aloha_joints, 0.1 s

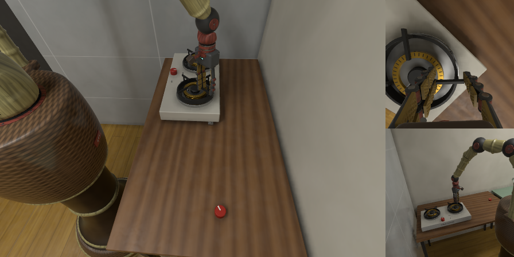R joints -24 37 36 71 -3 36 -10, 621 259 950, 1 -3 -100, 60 -80 3, 52. Torso joints 407. Base. Camera 531 -429 1501, 2 64 -77, 100 -6 -3
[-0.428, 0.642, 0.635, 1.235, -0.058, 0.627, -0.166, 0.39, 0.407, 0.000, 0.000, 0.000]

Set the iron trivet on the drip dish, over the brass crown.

[-0.423, 0.650, 0.635, 1.231, -0.034, 0.625, -0.190, 0.31, 0.407, 0.000, 0.000, 0.000]
